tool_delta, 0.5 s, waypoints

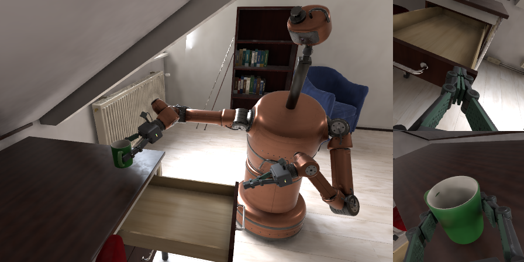R -306 490 846, -69 34 -64, -68 0 73, 76. L 230 650 848, -93 37 -1, -1 0 100, 0. Camera 742, 0 42 91, 100 -1 0

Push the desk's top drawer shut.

R477511548500500500540 L466510500499500500500
